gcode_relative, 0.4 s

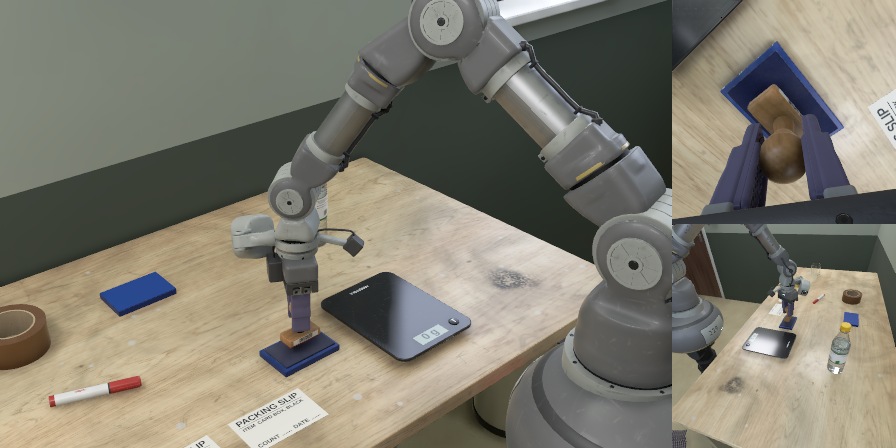R 480 199 72, 0 0 -100, -88 48 0, 30. Camera -382 841 828, 67 -56 -48, -64 -77 -1

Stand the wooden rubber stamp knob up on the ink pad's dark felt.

G91 G1 X-0.3 Y0.6 Z-11.3 A0.0 B0.0 C0.0 S19.8
